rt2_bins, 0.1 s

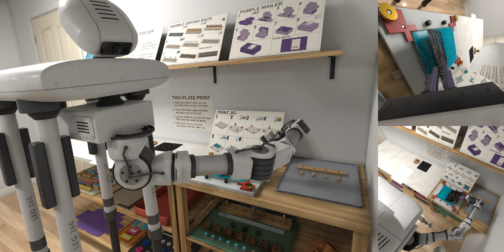R 386 588 924, -79 -2 -61, -61 0 79, 13. Base. Camera 735 -417 1326, -56 79 -23, 82 56 -7

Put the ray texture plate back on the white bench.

0 120 128 137 127 118 128 224 128 128 128
